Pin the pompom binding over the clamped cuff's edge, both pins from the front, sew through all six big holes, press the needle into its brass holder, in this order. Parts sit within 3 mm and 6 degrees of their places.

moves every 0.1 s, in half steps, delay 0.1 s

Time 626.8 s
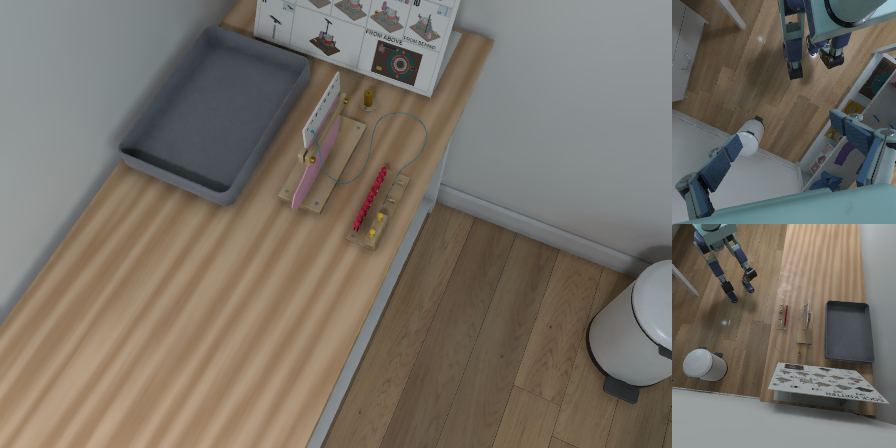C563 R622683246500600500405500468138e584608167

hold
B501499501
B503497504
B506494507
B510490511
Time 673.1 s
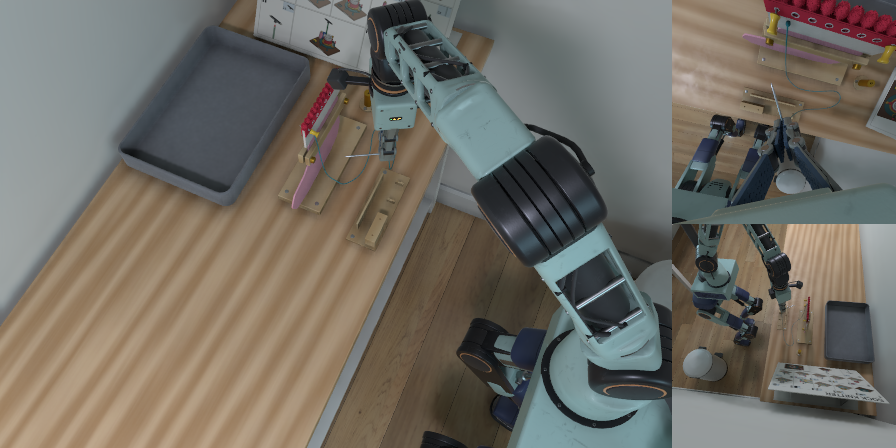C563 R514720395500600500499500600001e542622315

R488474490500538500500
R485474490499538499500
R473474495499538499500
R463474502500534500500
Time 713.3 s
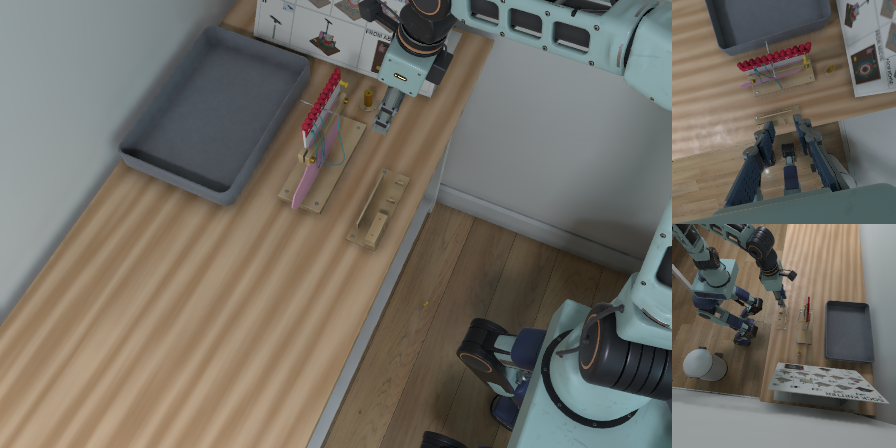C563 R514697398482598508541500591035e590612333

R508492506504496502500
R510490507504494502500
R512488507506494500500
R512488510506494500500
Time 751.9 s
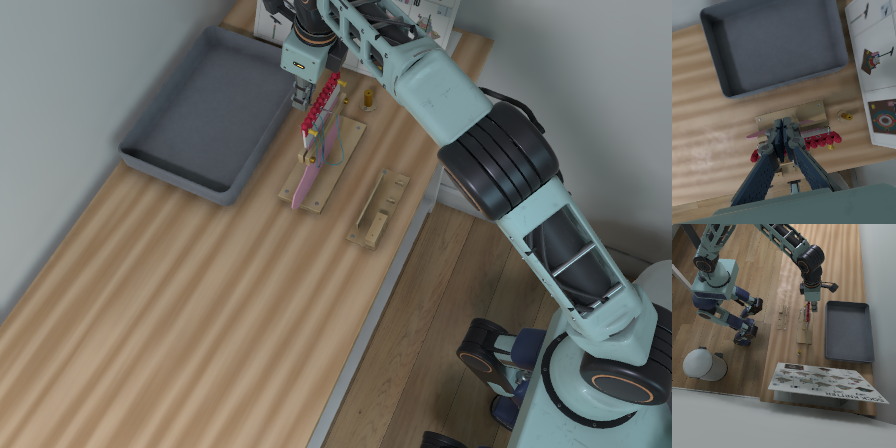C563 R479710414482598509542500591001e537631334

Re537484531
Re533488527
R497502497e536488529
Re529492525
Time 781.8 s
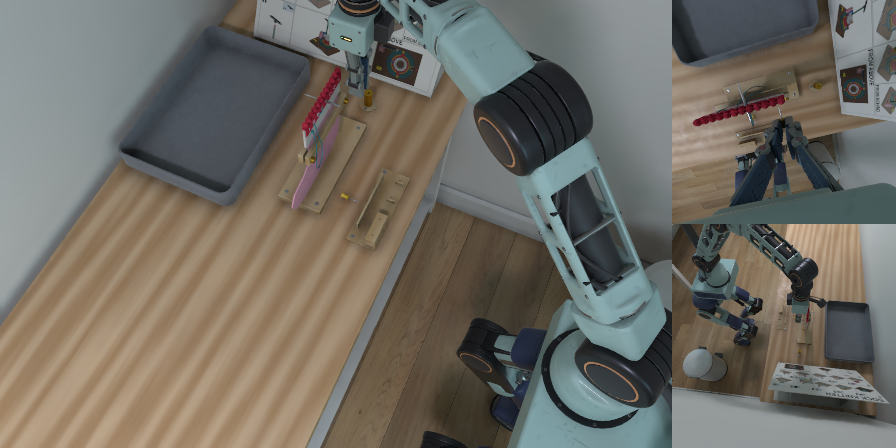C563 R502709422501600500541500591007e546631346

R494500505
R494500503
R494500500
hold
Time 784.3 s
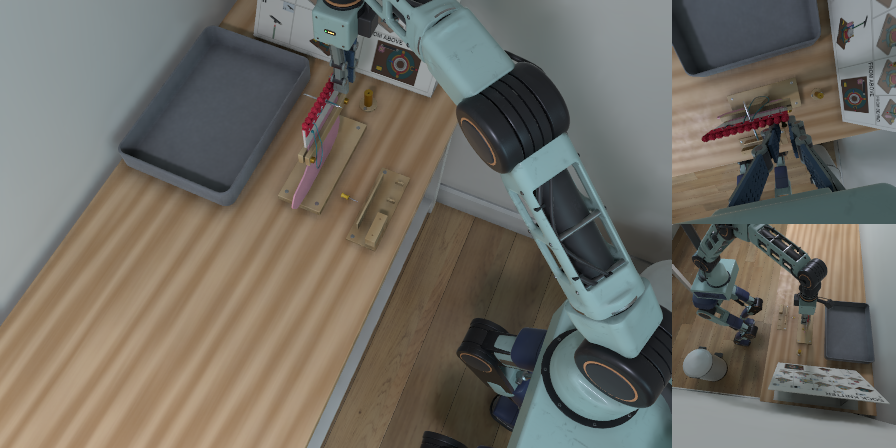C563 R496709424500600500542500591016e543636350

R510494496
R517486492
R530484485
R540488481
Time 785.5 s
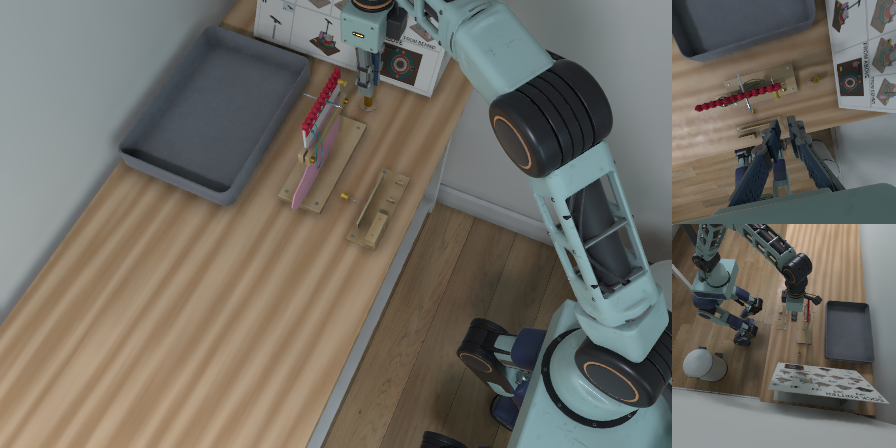C563 R507705419500600500541500591018e550627343

R508510485500464500500
R512514478500446500500
R515516475500434500500
R515518472500426500500
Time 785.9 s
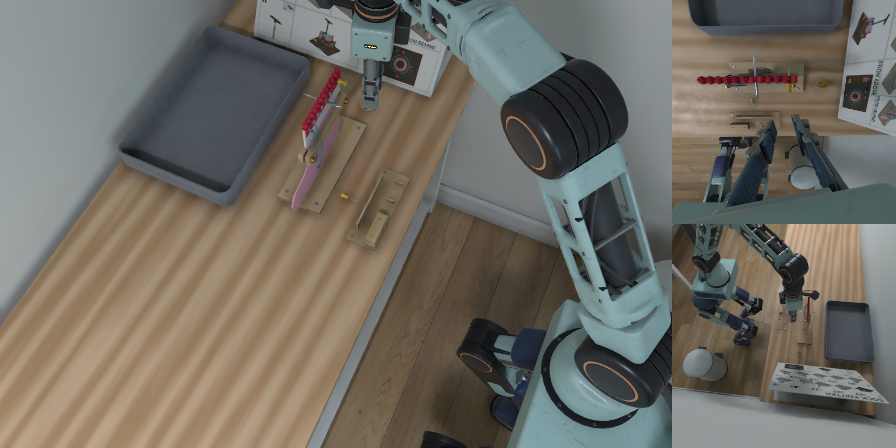C563 R509708415500600500504500600030e554624340

R515518472500426500500
R516520471499426499500
R516518471500428500500
R514518471500428500500
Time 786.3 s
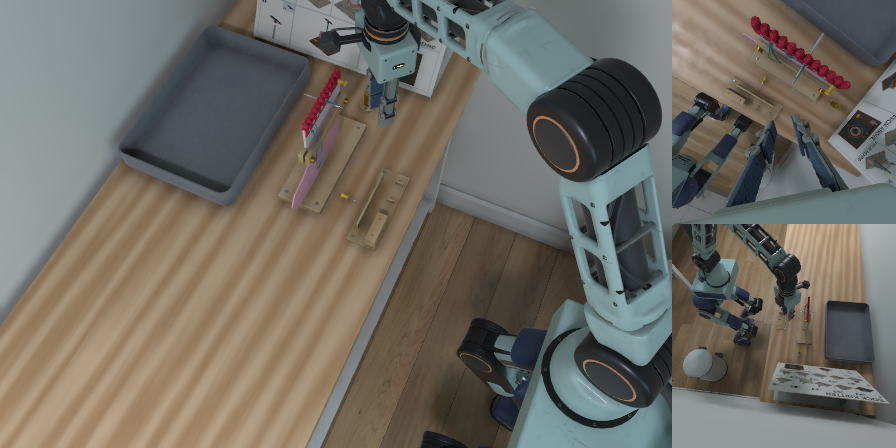C563 R512712409500600500451500587030e559620337

R516518471501426499500
R512522472501426499500
R508524473500426500500
R498528474503426500500
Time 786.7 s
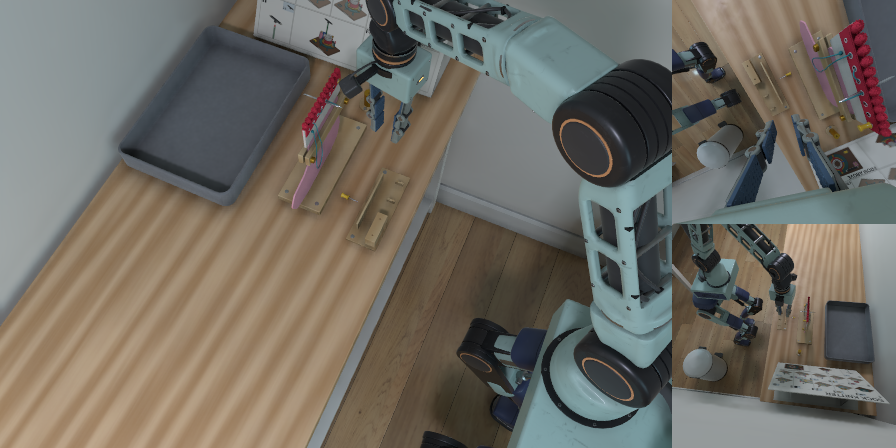C563 R515717403500600501412500548030e563617334

R489530477506426500500e514494498
R484532477507426502500
R482536481507428502500
R477538481507428502500
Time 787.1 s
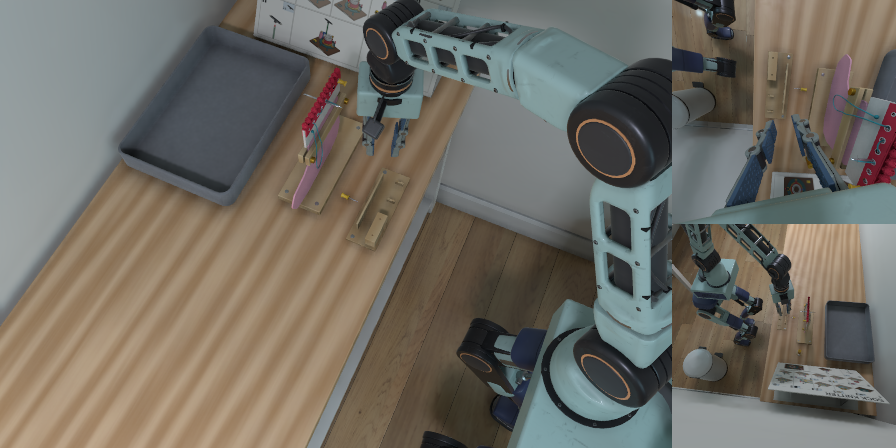C563 R512724398497600505400498493030e565616334

R477538481507428502500
R478538479508428503500
R478538479508428503500
R477538481507426502500
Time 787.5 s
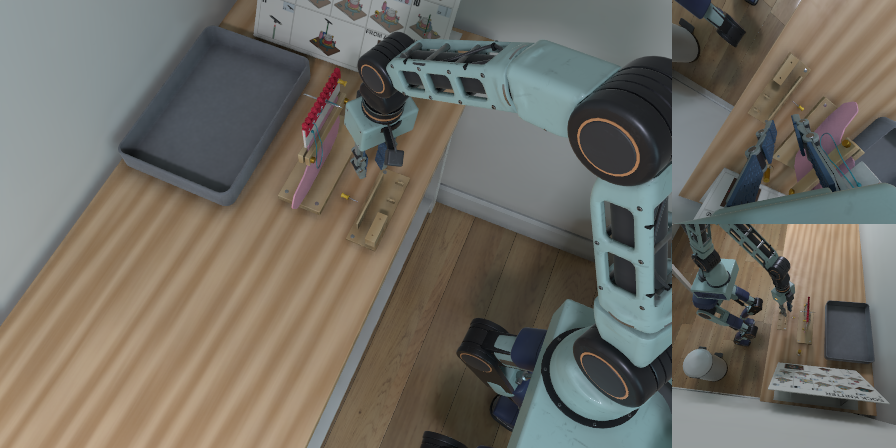C563 R507733394492599508418498443030e566617335

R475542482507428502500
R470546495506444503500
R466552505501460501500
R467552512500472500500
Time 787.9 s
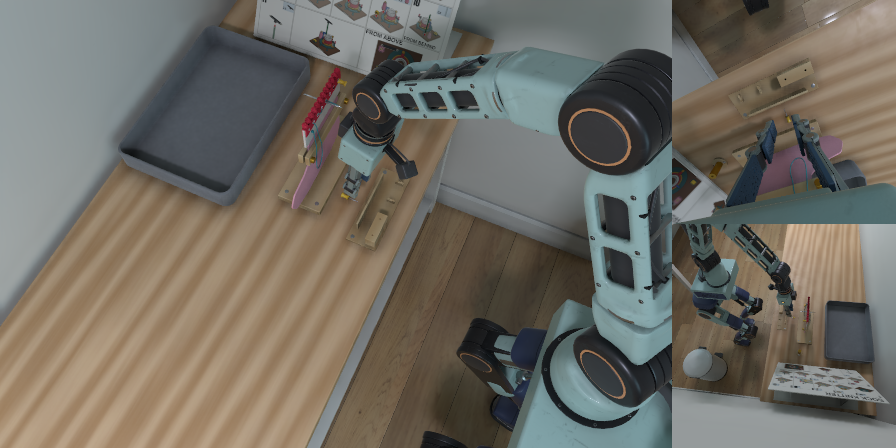C563 R501743392488599507450500413030e563621341

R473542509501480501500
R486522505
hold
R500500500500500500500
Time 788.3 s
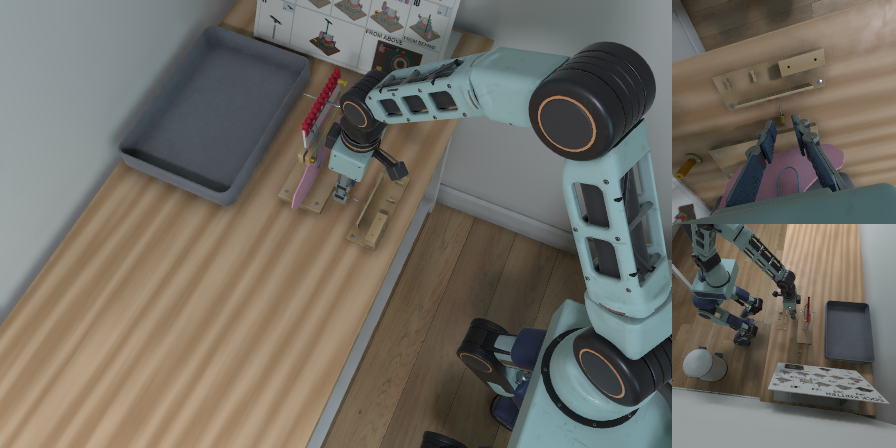C563 R497749393487599506458500409030e560624346

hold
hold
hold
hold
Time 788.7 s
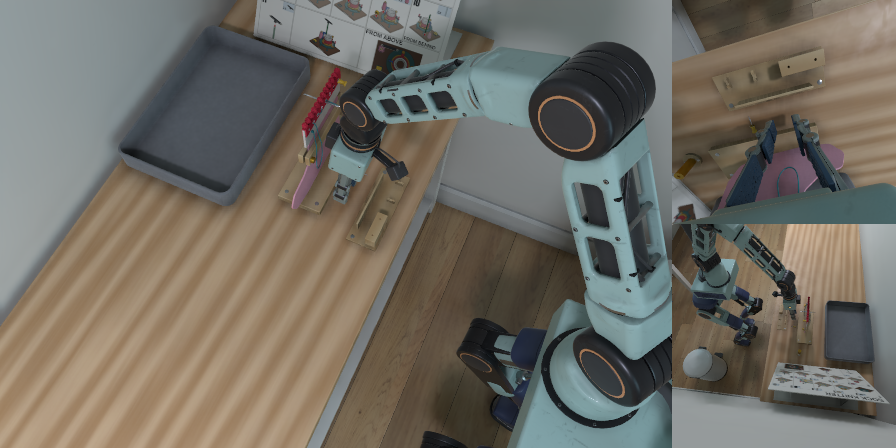C563 R497749393487599506458500409030e560624346

hold
R508502517500502500492
R517504536500504500500
R527508555500506503500
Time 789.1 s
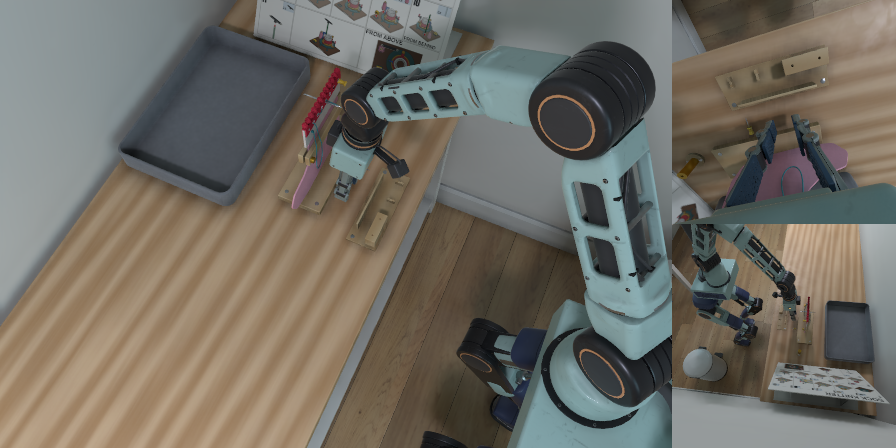C563 R499749397487599506457500410030e560625347

R532508563501508501500
R529508558501506501500
R521506543500504500500
R512504524
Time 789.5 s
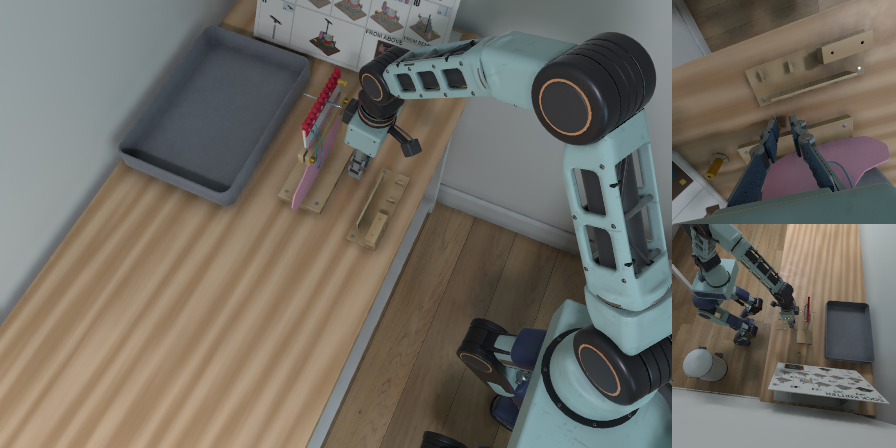C563 R505751409486599507453499412022e562628353

hold
hold
hold
hold
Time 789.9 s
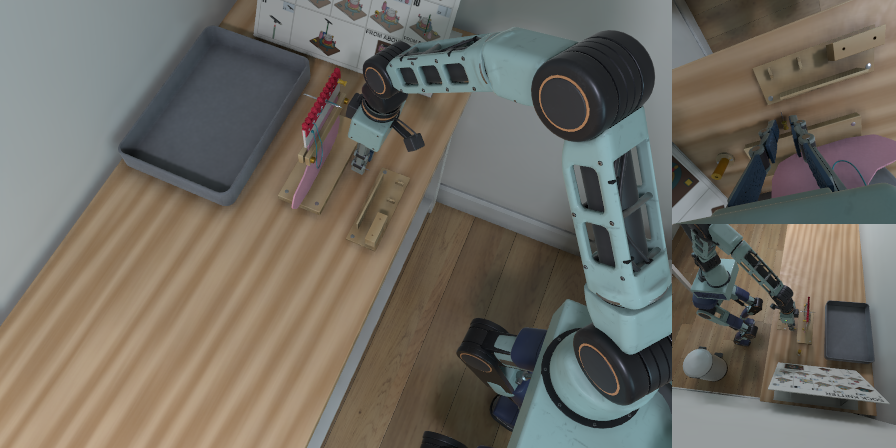C563 R505751410486599507453500412022e562628354

hold
R493504504501502501495
R487510507
R487514507
R489514505
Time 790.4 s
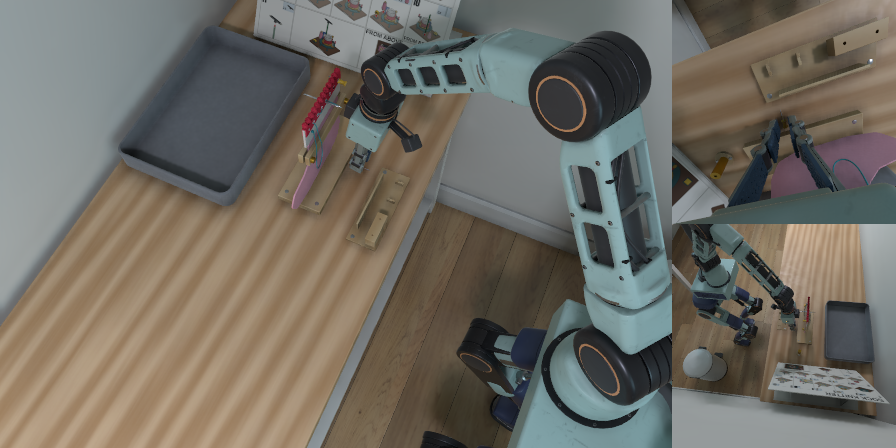C563 R503753411486599508452500412017e561630355

R491514505
R494514503
hold
R499506499500500500492
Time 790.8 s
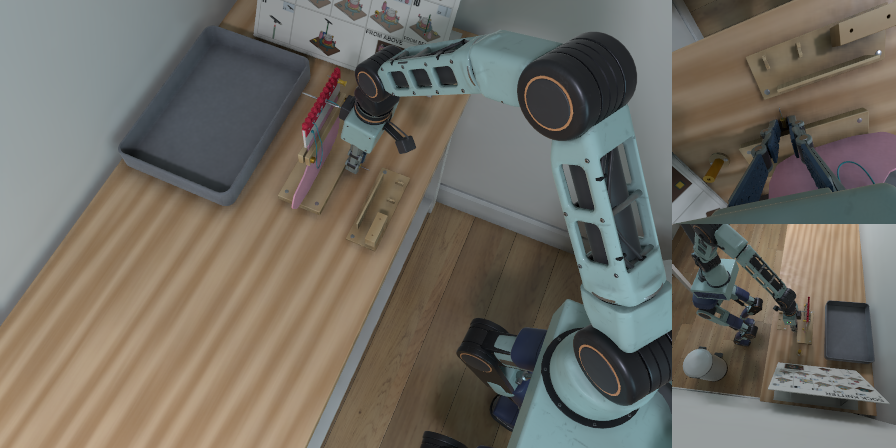C563 R502755412486599508452500412017e560631356

R499506499500500500492
R499506499500500500492
R501506501501500499489
R501504501
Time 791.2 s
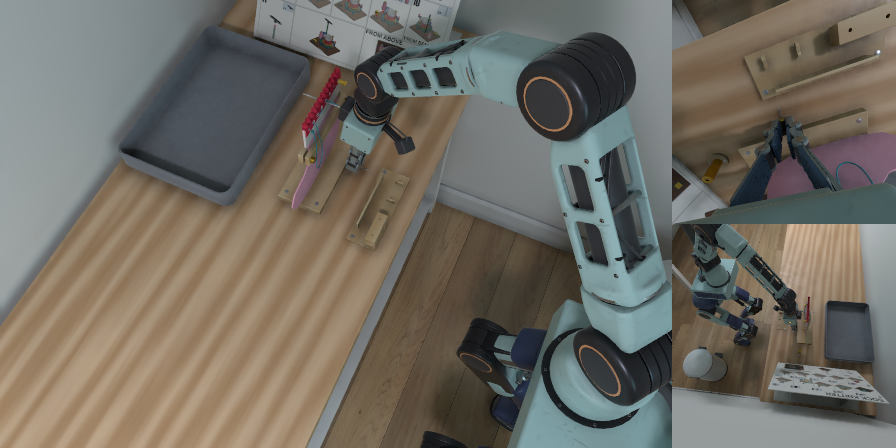C563 R502755411486599508452500412008e559631356

hold
hold
hold
hold
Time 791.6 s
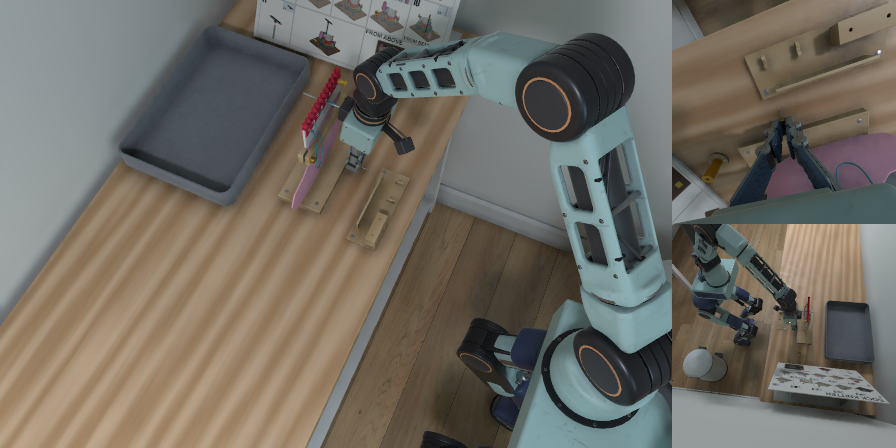C563 R502755411486599508452500412008e559631356

hold
R507488499
R516468493
R525446482
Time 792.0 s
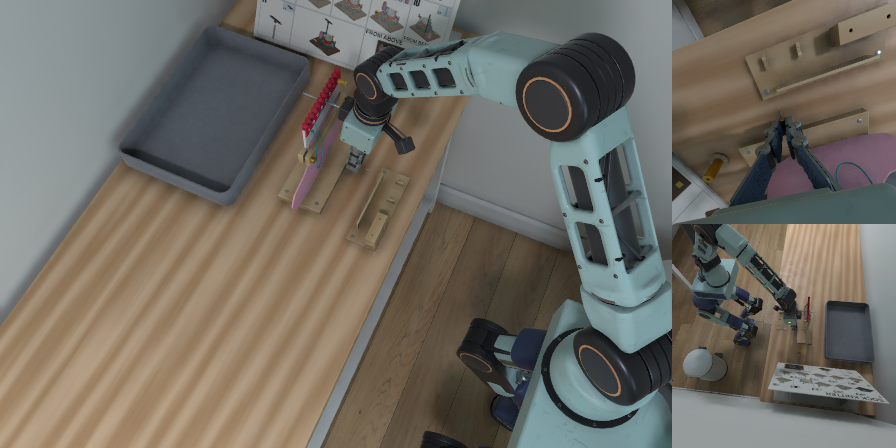C563 R503753411486599508452501412008e561629354

R532434473499502501500
R534432469496520498500
R528438468493540498500
R514454474492556497500
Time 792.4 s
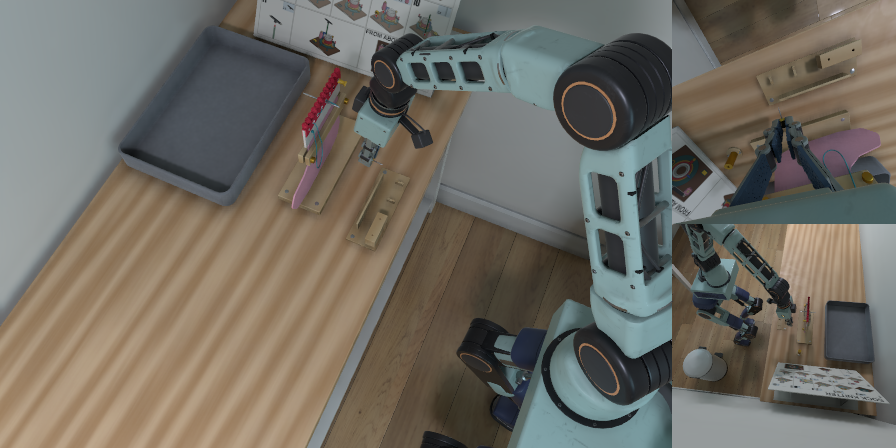C563 R509739405487599508444499417008e567620343

R505468482492566497500
R499478487492568497500e491496484
R498476486492570497500
R499476484492568497500
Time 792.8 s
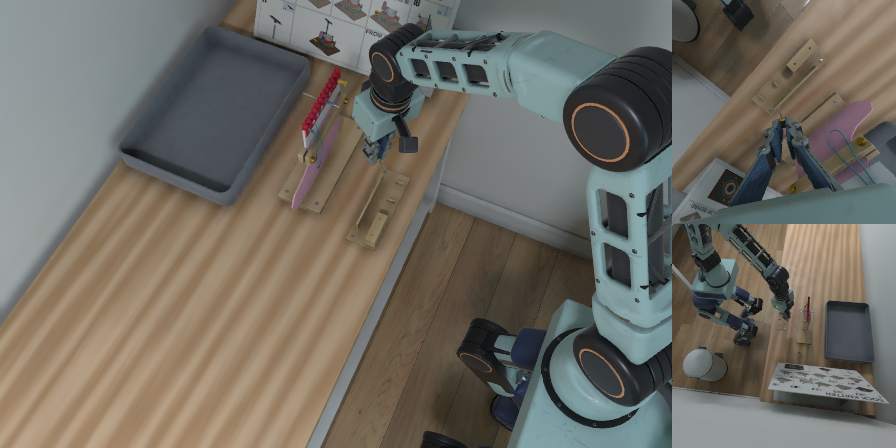C563 R510732401493599508411497454008e565618338

R499478484492568497500
R499476487492570497500
R498476486492570497500
R498478486493570498500
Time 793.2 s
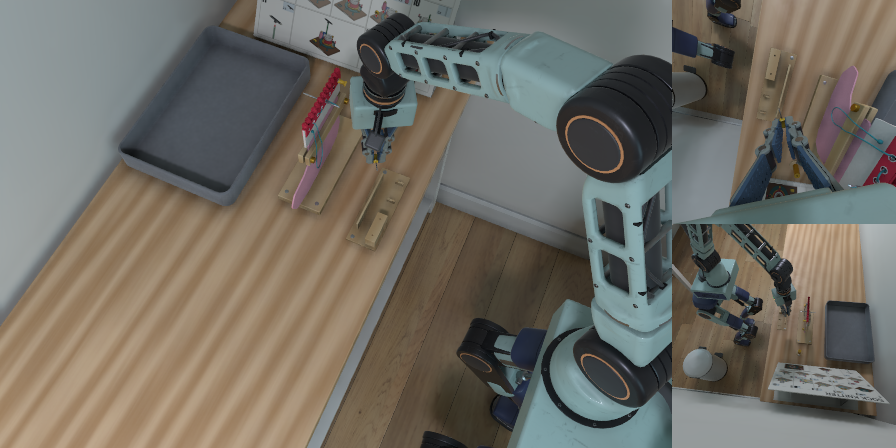C563 R510727398498600504400498504008e563618335

R498478486493570498500
R496478487496570498500
R495480489499572499500
R492482488500570497500
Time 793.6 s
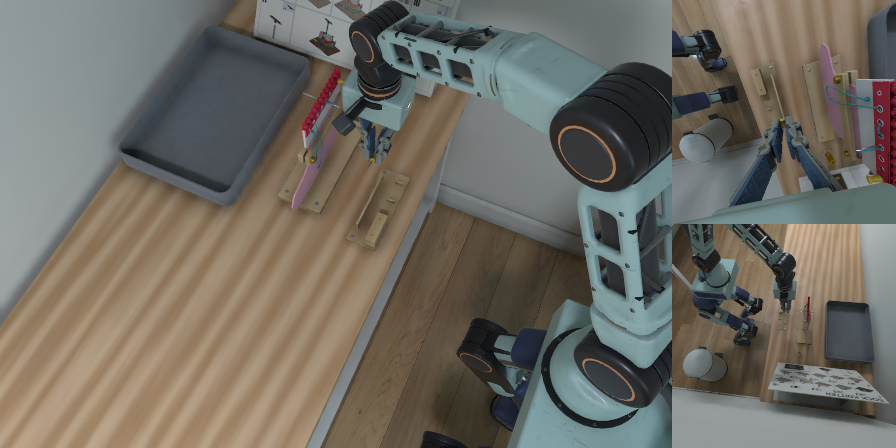C563 R509722395500600501416500554008e561617332

R490480490500570497500
R490482490500568497500
R493482490501570499500
R493482490501570499500
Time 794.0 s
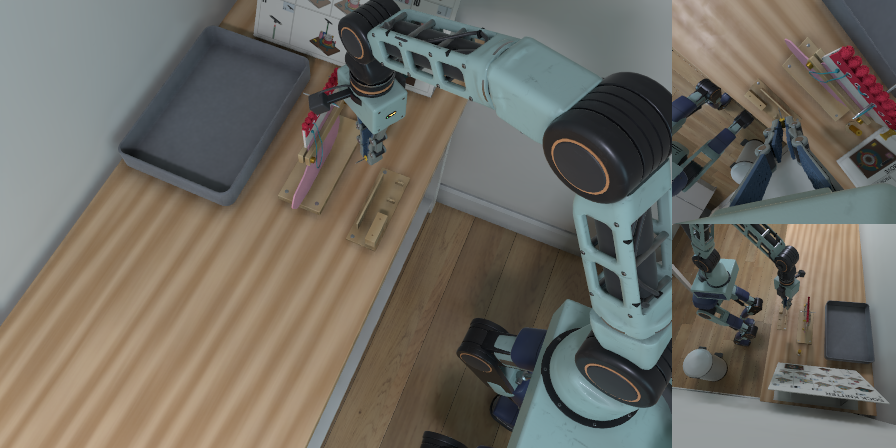C563 R508718393503600500455501589008e559617329

R490480490500572497500
R490482490500570497500
R492484491500568497500
R485480495501566499500
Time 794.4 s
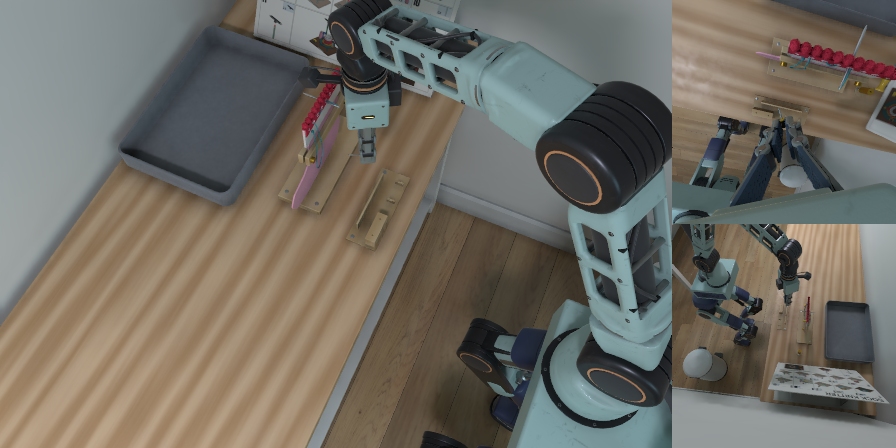C563 R506714391504600499506501600008e557617327

R473482501501558499500
R460488510500536500500
R448492518500518500500
R448496524
